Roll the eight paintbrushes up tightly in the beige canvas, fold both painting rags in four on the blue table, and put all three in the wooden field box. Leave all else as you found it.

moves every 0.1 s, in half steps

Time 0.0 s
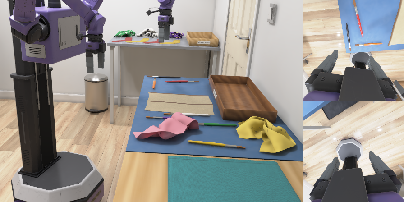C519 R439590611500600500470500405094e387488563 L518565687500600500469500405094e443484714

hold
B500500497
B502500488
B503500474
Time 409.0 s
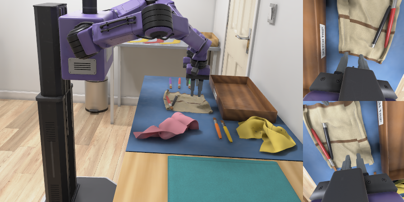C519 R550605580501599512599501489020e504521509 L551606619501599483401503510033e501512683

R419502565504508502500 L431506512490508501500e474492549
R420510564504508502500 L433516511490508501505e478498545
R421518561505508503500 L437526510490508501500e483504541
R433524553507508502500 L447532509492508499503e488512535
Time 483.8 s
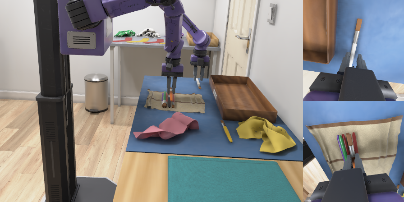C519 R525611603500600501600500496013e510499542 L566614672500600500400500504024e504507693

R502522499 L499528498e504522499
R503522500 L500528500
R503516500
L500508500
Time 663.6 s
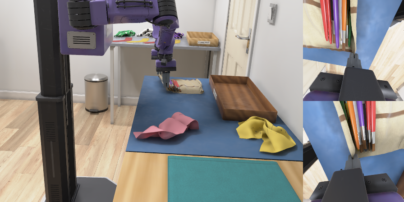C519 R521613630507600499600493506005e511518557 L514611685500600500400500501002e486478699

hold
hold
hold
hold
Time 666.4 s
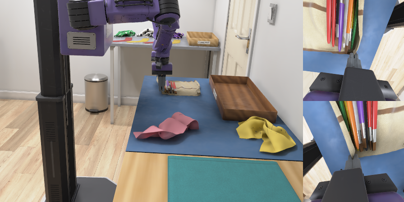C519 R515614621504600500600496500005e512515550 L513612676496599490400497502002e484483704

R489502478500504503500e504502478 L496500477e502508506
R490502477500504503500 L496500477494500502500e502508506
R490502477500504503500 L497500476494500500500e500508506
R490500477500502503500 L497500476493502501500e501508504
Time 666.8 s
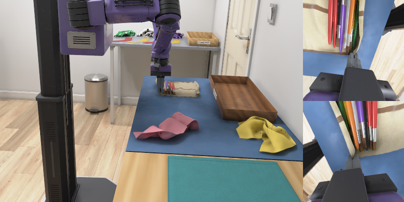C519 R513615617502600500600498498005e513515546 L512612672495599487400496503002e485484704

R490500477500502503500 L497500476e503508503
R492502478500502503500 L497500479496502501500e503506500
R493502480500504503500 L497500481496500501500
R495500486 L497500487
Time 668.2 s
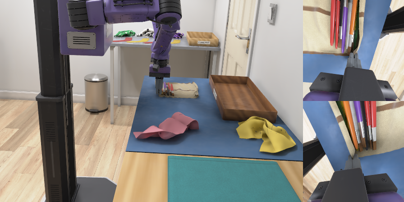C519 R512615612500600500600500496005e513514542 L512613667494598483400495504002e485485705

R506492498501500504500 L507490499501500502500
R507490499 L510488499503500503500
R510488499500500506500 L510488499
R511488501500500506500 L513488499501502504500
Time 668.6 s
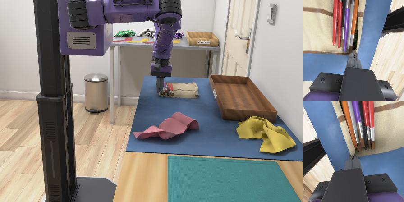C519 R513613612498600500600502496005e513514541 L513611667493598484400493504002e485485705

R514488501501500507500 L514488498501500504500
R514488498501500507500 L517490498502500506500
R514490498501500507500 L517492498504500507500
R517490498501500507500 L517492498504500507500
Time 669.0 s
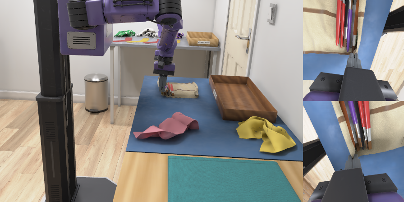C519 R515611612494600500600506496005e514514539 L516609667490598485401490504002e486485705

R517492498501500507500 L520492499501500507500
R517492498501500507500 L518494500501500507500
R518494500501500507500 L520496499501500507500
R518494500499500508500 L520496499502500509500
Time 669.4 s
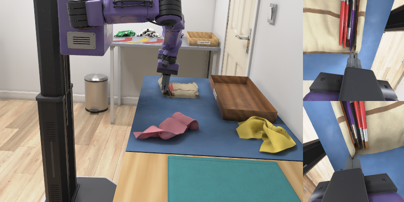C519 R518610612489599501599511496005e514515538 L519608666485598486401486504002e487487704

R520494499499500508500 L520496499502500509500
R519496497499500508500 L520498499502500509500
R517496498501500507500 L520498499502500509500
R517496498501502507500 L520498499502500509500
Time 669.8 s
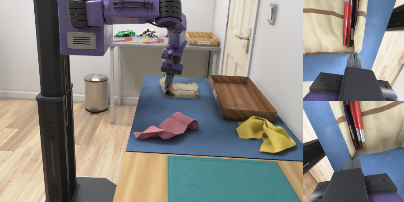C519 R521609612484599500599516496005e514517538 L523608666480597487402481504002e490489703

R517496498501500507500 L520498499502500509500
R517496498499500508500 L520500499502500509500
R518498500501500510500 L520500499501500510500
R518498500 L520500499501502510500
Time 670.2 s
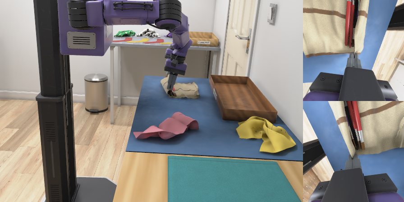C519 R524609612480598501598520496005e514519539 L526607666475596488403475504002e493491701

R517498498501500507500 L517500498501502510500
R514498498501500507500 L516498497501500507500
R513498499e499514498 L513498499502500506500
R510500499501500504500 L510498499501500504500
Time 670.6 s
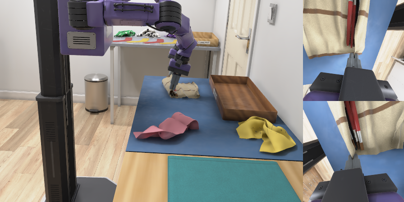C519 R527608611475597501597525496005e514520539 L529607666470595489404471504002e495493699

L506500500
hold
hold
R500498500 L500500500
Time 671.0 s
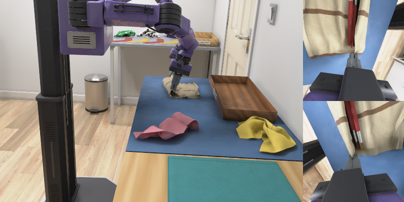C519 R528609611474597501597526496005e514522539 L530607666469594489405469505002e496493698

hold
hold
R500500500500500500497
hold
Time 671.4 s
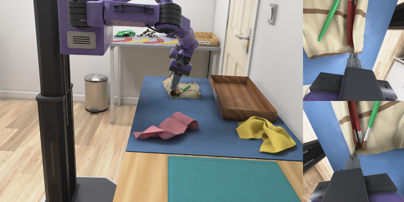C519 R528608611474597501597526496003e514522539 L530607666469594489405469505002e496494698

R500500500
R500500500500500500506
hold
hold
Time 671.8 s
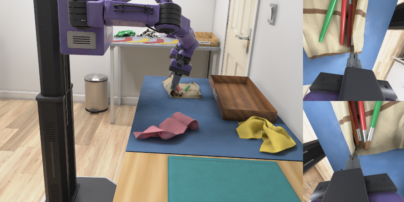C519 R528609611474597501597526496003e514522539 L530607666469594489405469505002e496494698

hold
hold
hold
hold
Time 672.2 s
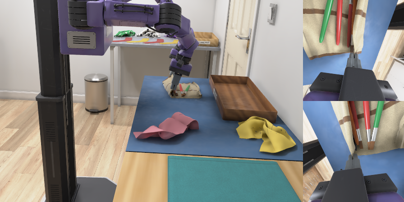C519 R528609611474597501597526496003e514522539 L530607666469594489405469505002e496494698

hold
hold
hold
hold
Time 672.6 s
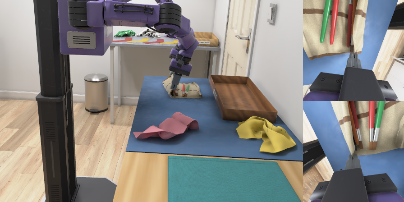C519 R528609611474597501597526496003e514522539 L530607666469594489405469505002e496494698

hold
hold
hold
hold
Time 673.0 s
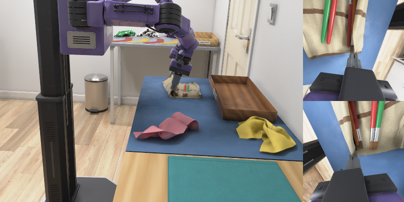C519 R528609611474597501597526496003e514522539 L530607666469594489405469505002e496494698

hold
hold
hold
hold
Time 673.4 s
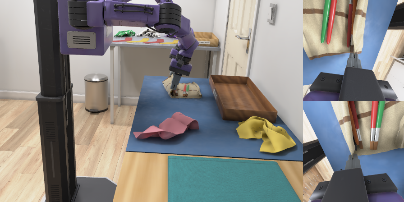C519 R528609611474597501597526496003e514522539 L530607666469594489405469505002e496494698

hold
hold
hold
hold
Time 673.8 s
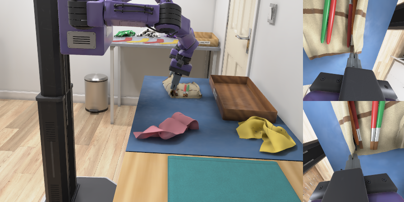C519 R528609611474597501597526496003e514522539 L530607666469594489405469505002e496494698

hold
hold
hold
hold
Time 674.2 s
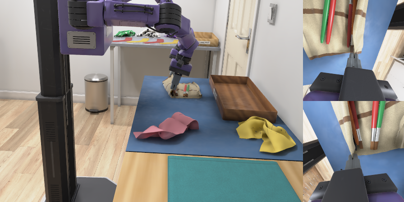C519 R528609611474597501597526496003e514522539 L530607666469594489405469505002e496494698

hold
hold
hold
hold
R497500500499500498500 L497500500
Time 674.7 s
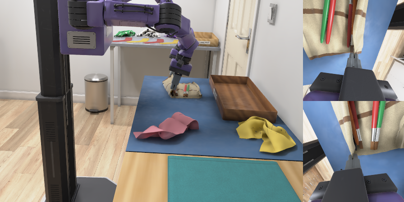C519 R528609611474597501597526496003e514522539 L530607666469594489405469505002e496494698

R493500501 L492500499500500497500
R484500500499500493500 L484500500499500493500
R479502500499500490500 L477500501498500489500
R473502500499500487500 L472500501497500487500
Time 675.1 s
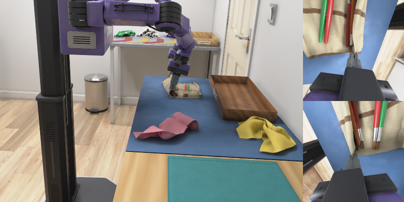C519 R526609612478597501597523496003e514520539 L528607666472595489404473505002e495492700

R472504501499500487500 L467502502498498486500
R470504502499500487500 L466504500498498486500e470482523
R470508502499500487500 L466504500498500486500e472482519
R470510502499500487500 L466506500497500487500
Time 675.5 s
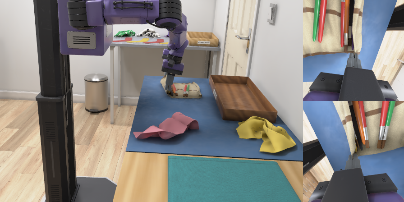C519 R521610612485599501599515496003e514517538 L522608666481597487402481504002e490489703

R470510502499500487500 L467506502497500487500
R470512499499500487500 L466510503496500490500
R472514501499500487500 L467510502496500490500
R474516501499500487500 L469514501496500490500
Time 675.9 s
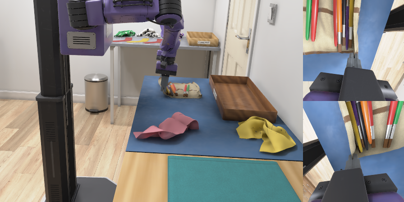C519 R516612612493600500600508496003e514514539 L517610667487598485401488505002e487487705

R476518503499500487500e499496511 L472516501498500491500
R479520500501500489500 L472518501499500493500
R480520501499500490500 L474520501498500494500
R484522500501500492500 L477520501
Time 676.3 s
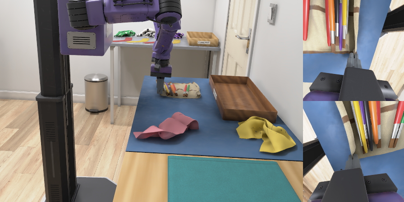C519 R512615612499600500600501496003e513514541 L512612667492598484400493505002e486485704

R486520502499500493500 L480520501497500497500
R490516501500500494500 L484518500
R492510499499500496510 L490514501
R494506500500500497509
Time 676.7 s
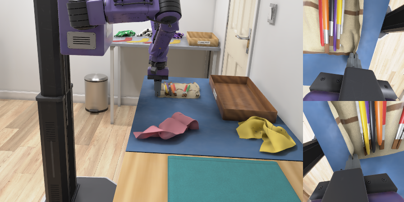C519 R510618612503600500600497496003e513514544 L509616667493598483400494505002e488486704

R494502502 L497502500
R489500502
R483500502 L500500500499500498500
R476500500 L500500500
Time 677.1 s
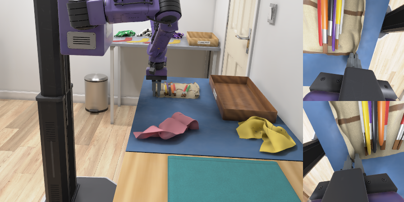C519 R509618612503600500600497496012e513514545 L509616667493598483400494505002e488486703

R472500501
R467498502e500498506
R467500502
R467500502
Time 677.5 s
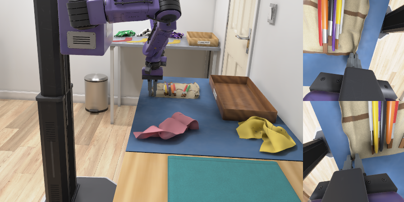C519 R504618613504600500600496496012e513513546 L509616667494598482400495505002e488486704

R474500501500500500503
R483490502
R494482502498500501504
R504468507
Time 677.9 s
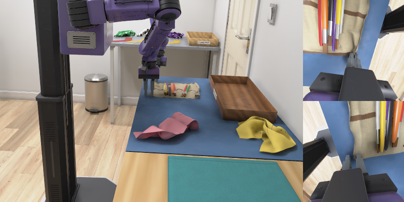C519 R500617613504600500600496496019e513512547 L509616667494598482400495505002e488486703

R509460511500500503504
R516456515e498482494
R521458521500500503506e499488493
R527462525e498494501
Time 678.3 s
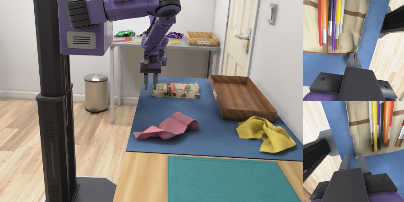C519 R502610615502600500600498496029e512509546 L509616667494598482400495505002e488486704

R532466528500500503506
R533472529
R535476528501500502505
R531482521501500502500
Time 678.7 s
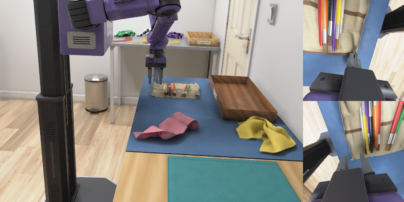C519 R507605620501600500600499496040e512508547 L509616667494598482400495505002e488486704

R526488515
R515494508
R508498503
hold
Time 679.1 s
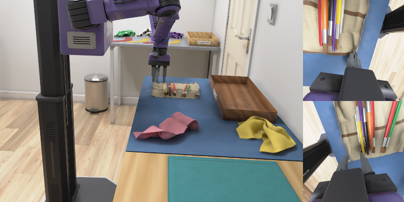C519 R511604622500600500600500496040e512508548 L509616667494598482400495505002e488486704

hold
hold
R502500496498500501496
R505502490
R513506481500500500495
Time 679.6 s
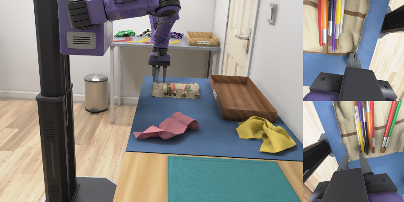C519 R512604622500600500600500496036e512509548 L509616667494598482400495505002e488486704

R516510473
R519514470500500500495e505512472
R519518470
R520522472500500500495
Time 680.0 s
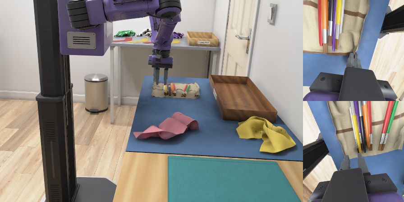C519 R515606617500600500600500496026e513510544 L509616667494598482400495505002e488486704

R519524473
R516528476500500500496
R516530478
R514532483
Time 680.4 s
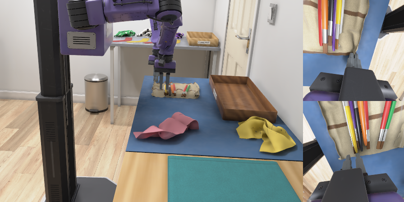C519 R518610613500600500600500496017e513512541 L509616667494598482400495505002e488486704

R512534487
R506528492
R503522497e501518502
Re501514502
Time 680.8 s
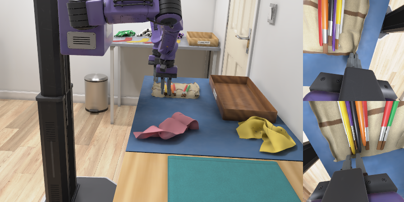C519 R519615611500600500600500496017e514515541 L509616667494598482400495505002e488486704

R500506500
hold
hold
hold
R500504500
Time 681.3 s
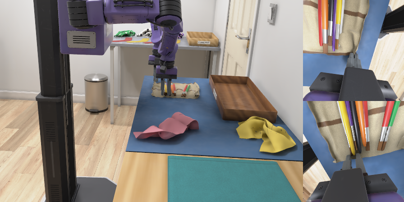C519 R519616611500600500600500496017e514516540 L509616667494598482400495505002e488486703

R500506500
R500510503
R500510506
R501510510
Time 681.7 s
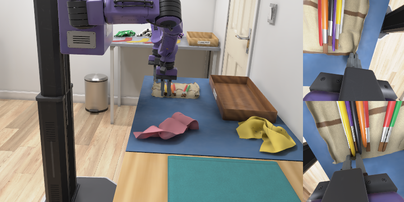C519 R519617612500600500600500496017e514517541 L509616667494598482400495505002e488486703

R499506511
hold
hold
hold
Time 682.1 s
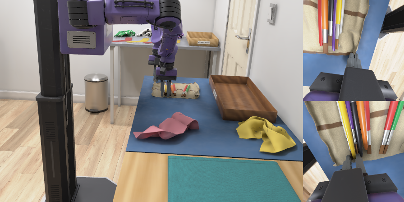C519 R519618613500600500600500496017e514518543 L509616667494598482400495505002e488486703

R500500500500500500495
hold
R500500500500500500496
hold
